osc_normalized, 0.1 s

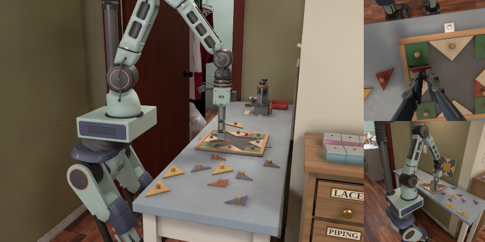R 407 47 56, 0 -1 -100, -13 99 0, 12. Base. Camera 668 -1214 461, -30 92 -27, 95 31 0

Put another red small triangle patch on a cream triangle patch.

[0.000, 0.000, 0.000, 0.000, 0.000, 0.000, 1.00, 0.000, 0.000, 0.000]
